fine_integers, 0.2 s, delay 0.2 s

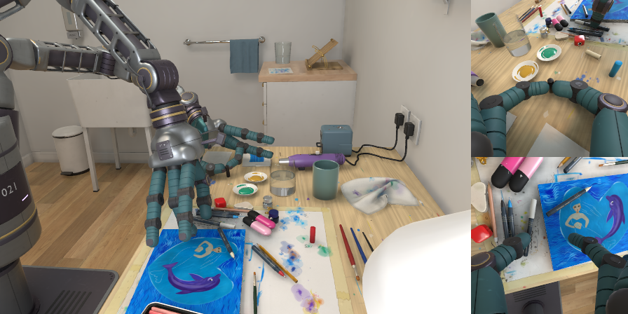R 766 -127 43, 25 -23 -94, -11 -97 21, 78, tips 0 -55 231, 37 164 206, 0 52 234, -37 164 206. L 793 191 29, 52 -74 -43, -85 -49 -19, 4, tips 0 20 209, 37 -164 207, 0 -13 211, -37 -164 207. Camera 971 -868 514, -13 91 -38, 99 12 -4
76641,-12690,4301,28917,-1175,3853,7844,0,-5472,23145,3685,16404,20614,0,5202,23412,-3685,16402,20616,79348,19095,2911,19739,-13067,13924,433,0,1973,20863,3685,-16431,20661,0,-1290,21081,-3685,-16432,20661

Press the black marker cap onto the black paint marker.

76405,-14678,4438,28886,-1309,3815,7979,0,-5489,23160,3685,16409,20608,0,5240,23418,-3685,16407,20609,79296,19151,3236,19749,-13062,13916,0,0,1458,20536,3685,-15931,21161,0,-410,20629,-3685,-15932,21161
